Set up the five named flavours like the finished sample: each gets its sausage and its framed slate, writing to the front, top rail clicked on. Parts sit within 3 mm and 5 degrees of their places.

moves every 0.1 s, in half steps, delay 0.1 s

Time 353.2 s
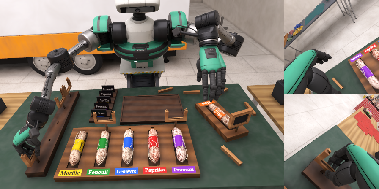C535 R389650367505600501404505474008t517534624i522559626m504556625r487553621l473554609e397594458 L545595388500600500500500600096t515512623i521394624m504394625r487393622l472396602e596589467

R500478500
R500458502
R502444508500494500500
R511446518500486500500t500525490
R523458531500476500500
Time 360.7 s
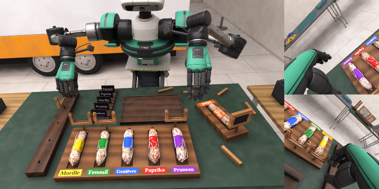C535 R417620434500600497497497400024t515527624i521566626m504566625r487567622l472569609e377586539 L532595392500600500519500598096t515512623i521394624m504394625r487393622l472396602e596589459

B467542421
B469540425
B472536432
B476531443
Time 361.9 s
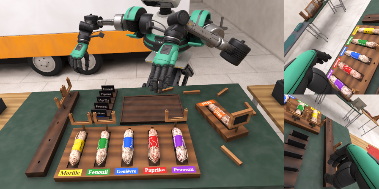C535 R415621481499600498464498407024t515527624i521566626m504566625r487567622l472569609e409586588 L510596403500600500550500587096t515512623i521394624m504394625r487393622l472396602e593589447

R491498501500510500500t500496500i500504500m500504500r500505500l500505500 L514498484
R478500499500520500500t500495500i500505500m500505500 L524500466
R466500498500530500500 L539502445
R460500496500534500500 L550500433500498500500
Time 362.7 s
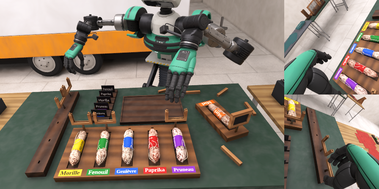C535 R404620480500600499434499425034t515522624i521571626m504571625r487572622l472573609e408586583 L525595385500600500549500587096t515512623i521394624m504394625r487393622l472396602e597588448

R457504499501540502500 L517500475
R460508499500540500500 L506498491
R462514500500540500500
R466520498500538500500
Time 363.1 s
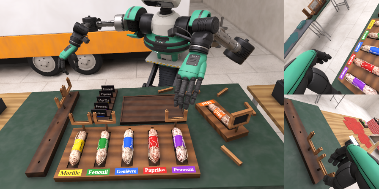C535 R396621480500600499416499446034t515522624i521571626m504571625r487572622l472574609e407587578 L528596380500600500549500587096t515512623i521394624m504394625r487393622l472396602e597588448

R468526498500538500500
R468528498500538500500
R474524500501534502500e500500477
R478518499500526500500
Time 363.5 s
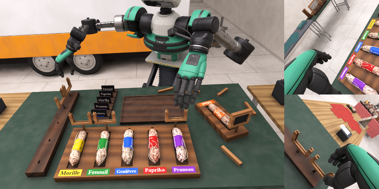C535 R389627480500600500405500470034t515522624i521571626m504571625r487572622l472574609e407589573 L528595380500600500549500587096t515512623i521394624m504394625r487393622l472396602e597588448

R488508500500514500500
hold
hold
hold
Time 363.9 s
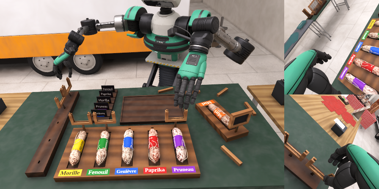C535 R387629480500600500402500478034t515522624i521571626m504571625r487572622l472574609e407589571 L528595380500600500549500587096t515512623i521394624m504394625r487393622l472396602e597588448

hold
hold
L498498501
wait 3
R491514494501498494500t500502500i500498500r500496500l500496500
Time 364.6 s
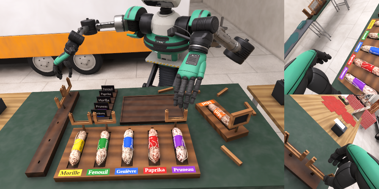C535 R387629480500600500402500478034t515522624i521571626m504571625r487572622l472574609e407589571 L528595380500600500549500587096t515512623i521394624m504394625r487393622l472396602e597588448

R486532490501496490500t501509499i500495499m500498500
R489556490499496491500t500503500i500497500r500498500l500499500
R497570495t500505499i500496499r500499500l500499500
R502568499t501512497i500492498m500496499
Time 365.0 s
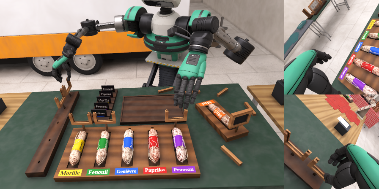C535 R386637478505600500403505476026t515527624i521568625m504570625r487568622l472571609e407591571 L528595380500600500549500587096t515512623i521394624m504394625r487393622l472396602e597588448

R503554501500500500500t500501500i500499500m500499500
R503540501t499495501i500503501m500499500
R502532499t499492502
R500518500
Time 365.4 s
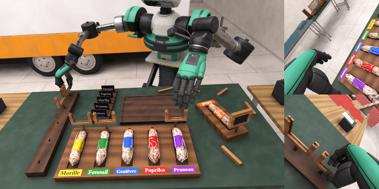C535 R386647478505600500403505476023t515529624i521566625m504568625r487568622l472570609e408594570 L528595380500600500549500587096t515512623i521394624m504394625r487393622l472396602e597588448

hold
hold
Rt500504500i500497500m500498500r500497500l500497500
R500500500t500506500i500495500m500496500r500495500l500495500
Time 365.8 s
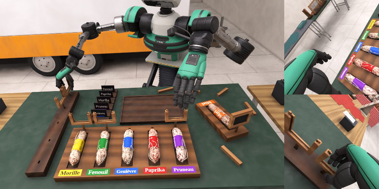C535 R386649478505600500403505476025t515527625i521566625m504567625r487567622l472569609e408594570 L528595380500600500549500587096t515512623i521394624m504394625r487393622l472396602e597588448

Rt500506500i500495500m500496500r500495500l500495500
Rt500505500i500495500m500495500r500494500l500494500
Rt500505500i500495500m500495500r500494500l500494500
Rt500500499i500499500m500495500r500494500l500494500
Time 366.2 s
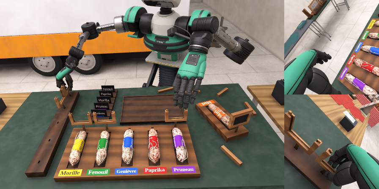C535 R386649478505600500403505476013t515533625i521561626m504561625r487559622l472561609e408594570 L528595380500600500549500587096t515512623i521394624m504394625r487393622l472396602e597588448

Rt500500499m500495500r500494500l500494500
Rm500495500r500494500l501494500
Rm500495500r500495500
Rt500506499i500496499m500500499r500499500l501500500
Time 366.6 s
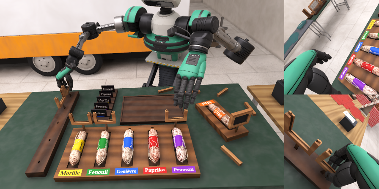C535 R386649478505600500403505476012t515531624i521561626m504556626r487552622l473554610e408594570 L528595380500600500549500587096t515512623i521394624m504394625r487393622l472396602e597588448

Rt501516495i499491497m500499498l500501500
Rt502525490i499487495m501496497
Rt502524490i499486495m501494497r501499499
Rt502523491m500493497r501495498
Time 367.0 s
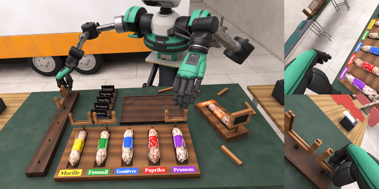C535 R386649478505600500403505476009t516535623i521560625m504557625r487554622l473555610e408594570 L528595380500600500549500587096t515512623i521394624m504394625r487393622l472396602e597588448

Rm500493497r501494497
hold
Rr501496498
hold
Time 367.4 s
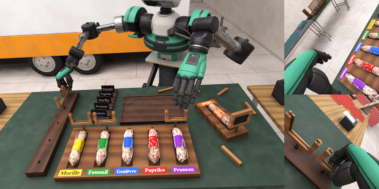C535 R386649478505600500403505476008t516535624i521560625m504556625r487552621l473555610e408594570 L528595380500600500549500587096t515512623i521394624m504394625r487393622l472396602e597588448

hold
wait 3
R498478501
R498454501
R498432501
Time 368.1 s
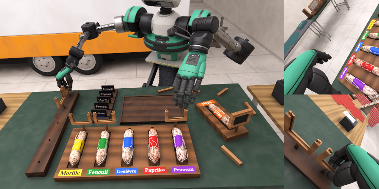C535 R386647478505600500403505476008t516535624i521560625m504556625r488552621l473555610e407593571 L528595380500600500549500587096t515512623i521394624m504394625r487393622l472396602e597588448

R500424500t500523491
R505408497500498500500e497468492
R516400492500494500500
R544418475500484500500
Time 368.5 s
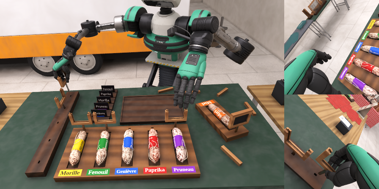C535 R386630477505600500403505475008t516535624i521560626m504556625r488552621l473555610e407588570 L528595380500600500549500587096t515512623i521394624m504394625r487393622l472396602e597588448

R574450459500472500500
R593478445501466502500
R598492442501464502500
R600500441499462503500
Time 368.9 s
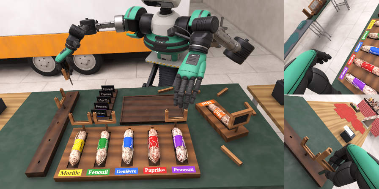C535 R401621469504600501410504458008t516535624i521560626m504556625r488552621l473555610e408587562 L528595381500600500549500587096t515512623i521394624m504394625r487393622l472396602e597588448

R600500441498462501500e510498451
R600500441498462501500e512496448
R601498442498462501500e515498444
R601502442498462501500e518502442
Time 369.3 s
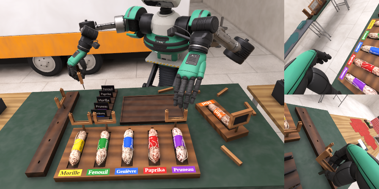C535 R421621457503600501424503435008t516535624i521560626m504556625r488552621l473555610e410587551 L528595381500600500549500587096t515512623i521394624m504394625r487393622l472396602e597588448

R598500442498464501500
R598498442498464501500
R599500443500462500500t499523491i500485495r500497499
R601500442498462501500e532498438
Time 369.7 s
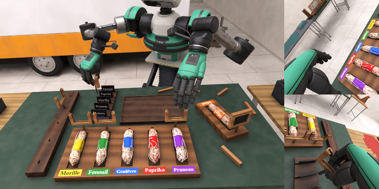C535 R441621446501600501443502418008t516535624i521560626m504556625r488552621l473555610e415588539 L528595380500600500549500587096t515512623i521394624m504394625r487393622l472396602e597588448

R600500441498462501500e536496440
R600500441498462501500e540498440
R598496442498462501500e545498439
R599500443498462501500e549500442
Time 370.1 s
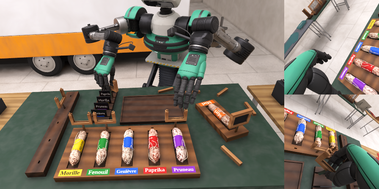C535 R461621434501600501466501406009t515534624i522559626m504556625r487553622l473555610e423587526 L528595380500600500549500587096t515512623i521394624m504394625r487393622l472396602e597588448

R599498443497462499500e552500444
R599500443497464499500e558500445
R599502443497464499500e562502448
R598506442497464499500e569502448
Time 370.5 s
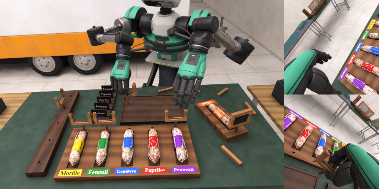C535 R481621423500600500492500400009t515534624i522559626m504556625r487553622l473555610e435587515 L528595380500600500549500587096t515512623i521394624m504394625r487393622l472396602e597588448

R595516444497464499500e573506450
R581544452498468501500e564518463
R562572464498476501500
R534580479497486499500
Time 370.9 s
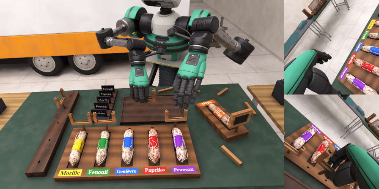C535 R499627412500600499515499401009t515534624i522559626m504556625r487553622l473555610e448590506 L528595380500600500549500587096t515512623i521394624m504394625r487393622l472396602e597588448

R513570490
R499544498m500495498
R498516501500500500500
R498500501
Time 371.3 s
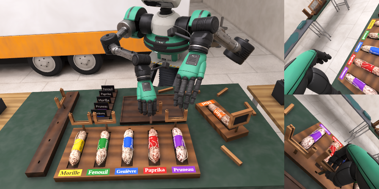C535 R502639410501600498519498402009t515534624i522559626m504557625r487553622l473555610e450595506 L528595380500600500549500587096t515512623i521394624m504394625r487393622l472396602e597588448

hold
hold
R504514495496500498500
R509526492492498495500
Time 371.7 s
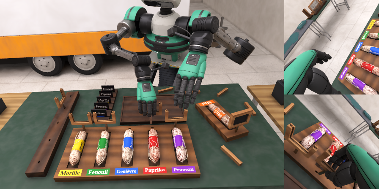C535 R502639410501600498519498402009t515534624i522559626m504557625r487553622l473555610e450595506 L528595380500600500549500587096t515512623i521394624m504394625r487393622l472396602e597588448

R507530493
R503522498
R500512500
hold
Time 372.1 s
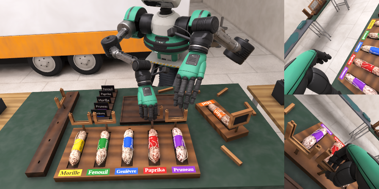C535 R504644409503600495520495402009t515534624i522559626m504557625r487553622l473555610e450599507 L528595380500600500549500587096t515512623i521394624m504394625r487393622l472396602e597588448

hold
R500508500
R500514500
R500520500
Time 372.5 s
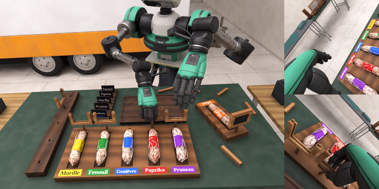C535 R504645409503600495520495402009t515534624i522559626m504557625r487553622l473555610e451599507 L528595380500600500549500587096t515512623i521394624m504394625r487393622l472396602e597588448

R500516500t500517494i499489496m501496498r501497499
R500512500t500506499i500496499m500499500r500499500
Rt500499500i500501500m500501500r500501500
Rt500499500i500502500r500501500l500502500
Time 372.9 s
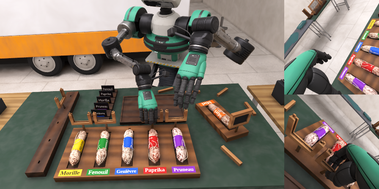C535 R504648409503600495520494402010t515533624i522559626m504557625r487554622l473555610e451600507 L528595380500600500549500587096t515512623i521394624m504394625r487393622l472396602e597588448

Rt500499500i500502500m500502500r500502500l500503500
Rt500499500i500502500m500503500r500503500l500504500
Rt500495500i500505500m500507500r500507499l500507500
Rt500495500m500507500r500508499l501508500
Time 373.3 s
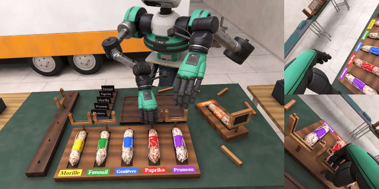C535 R504648409503600495520495402015t515531624i522562626m504560625r487557622l473559610e451601507 L528595380500600500549500587096t515512623i521394624m504394625r487393622l472396602e597588448

Rt500497500i499503500r500509500l500508500
Rl500506500
hold
hold
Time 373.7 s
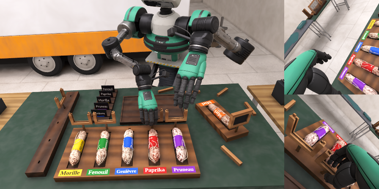C535 R504648409503600495520495402024t515527624i521566626m504566625r487566622l473568610e451601507 L528595380500600500549500587096t515512623i521394624m504394625r487393622l472396602e597588448

hold
R501472502e494482499
R501444502e493468497
R501416502
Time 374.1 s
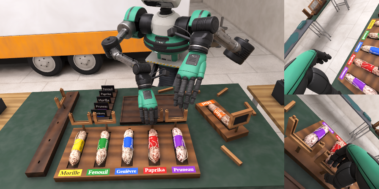C535 R504643409503600495520494402024t515527624i521566626m504566625r487567622l473569610e450597506 L528595380500600500549500587096t515512623i521394624m504394625r487393622l472396602e597588448

R498410504500502500500t500498500i500502499m500502500r500502500l500502500
R479406511500510500500t500495500i500505499m500505500r500505500l500505500
R455410518500522500500i500505500 L500500500
R433418525500532500500
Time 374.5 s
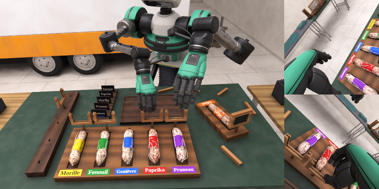C535 R500625410502600495513494401032t515523624i521570625m504570625r487571622l473573610e447590507 L528595380500600500549500587096t515512623i521394624m504394625r487393622l472396602e597588448

R417432530500538500500e454462524
R406452535503540501500e447470535
R398470537503540501500e446480538
R393488540503540501500
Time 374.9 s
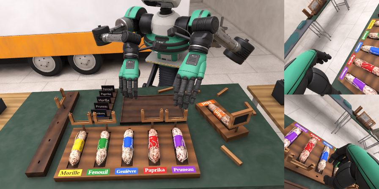C535 R482615417501600495487495401034t515522624i521571626m504571625r487572622l473574610e437584513 L528595380500600500549500587096t515512623i521394624m504394625r487393622l472396602e597588448

R390496540503540501500
R390500540502538499500
R390500540502538499500
R392500541503538501500e459496544
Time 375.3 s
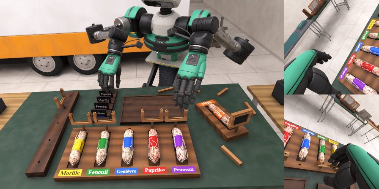C535 R459615425500600496461496408034t515522624i521571626m504571625r487572622l473574610e427585522 L528595380500600500549500587096t515512623i521394624m504394625r487393622l472396602e597588448

R392498541503540501500e464492544
R390498540501540502500e467494542
R390500540500538500500e470498540
R392500541502538499500
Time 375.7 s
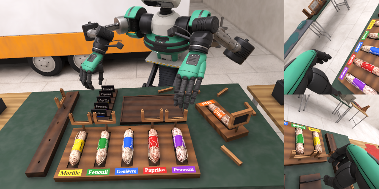C535 R437615432499600497437497422034t515522624i521571626m504571625r487572622l473574610e420584531 L528596380500600500549500587096t515512623i521394624m504394625r487393622l472396602e597588448

R390498540502538499500
R392500541502540499500
R392504539502540499500
R395514539502540499500e487500525
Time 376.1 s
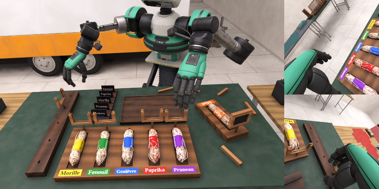C535 R415615440499600498419499442034t515522624i521571626m504571625r487572622l473574610e416584538 L528595380500600500549500587096t515512623i521394624m504394625r487393622l472396602e597588448

R398526537502540499500e489502521
R402540535501540502500e492508517
R410552533500538500500e494514509
R425552527500534500500
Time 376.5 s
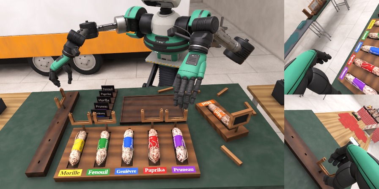C535 R395623447500600500406500466034t515522624i521571626m504571625r487572622l473574610e414586541 L528595380500600500549500587096t515512623i521394624m504394625r487393622l472396602e597588448

R444546520500526500500
R470528512501514502500
R489510505501506502500
hold
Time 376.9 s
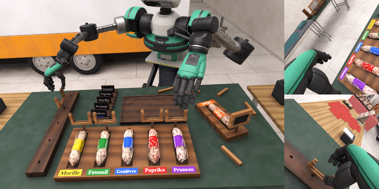C535 R387629450500600500402500478034t515522624i521571626m504571625r487572622l473574610e414588542 L528595380500600500549500587096t515512623i521394624m504394625r487393622l472396602e597588448

R503498501500500500500
hold
R497508499500498496500t500502500i500499500r500496500l500496500
R490522499499496491500t501508499i500496499m500498500
